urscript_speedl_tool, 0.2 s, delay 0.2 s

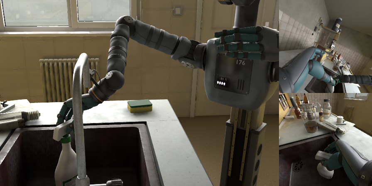R -235 413 836, -33 81 -49, -83 0 56, 18, tips 15 31 124, 20 65 126, 4 64 125, -13 59 122, -28 61 109. L 212 116 697, -84 26 48, 55 39 74, 96, tips 15 12 123, 21 -106 124, 4 -106 125, -13 -107 122, -28 -104 102. Camera 1370, 0 33 94, 100 -1 0

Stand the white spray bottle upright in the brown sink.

speedl(in_tool([0.001, 0.000, -0.002, 0.00, 0.00, 0.00]), a=5) # right
rq_move(239) # right
set_thumb([-0.013, -0.106, 0.038]) # right
set_index([-0.003, 0.082, 0.028]) # right
set_middle([-0.001, 0.035, 0.014]) # right
set_ring([0.000, 0.000, 0.000]) # right
set_little([0.000, 0.000, 0.000]) # right
speedl(in_tool([0.000, 0.000, 0.000, 0.00, 0.00, 0.00]), a=5) # left
rq_move(0) # left
set_thumb([0.000, 0.000, 0.000]) # left
set_index([0.000, 0.000, 0.000]) # left
set_middle([0.000, 0.000, 0.000]) # left
set_ring([0.000, 0.000, 0.000]) # left
set_little([0.000, 0.000, 0.000]) # left
